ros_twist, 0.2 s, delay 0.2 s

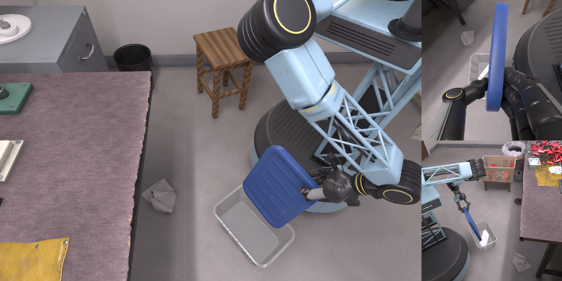R -84 429 478, 56 3 -83, -16 -98 -15, 0, tips 0 -13 175, 30 9 177, 0 7 178, -30 5 178. Camera -74 924 1220, 38 -46 -80, -75 -66 2

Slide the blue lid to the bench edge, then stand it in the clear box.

twist: {linear: {x: 0.008, y: -0.015, z: -0.140}, angular: {x: -0.06, y: 0.24, z: 0.13}}
gripper: {position: 0.000}
thumb: {thumb_x: 0.000, thumb_y: 0.000, thumb_z: 0.000}
index: {index_x: 0.000, index_y: 0.000, index_z: 0.000}
middle: {middle_x: 0.000, middle_y: 0.000, middle_z: 0.000}
ring: {ring_x: 0.000, ring_y: 0.000, ring_z: 0.000}
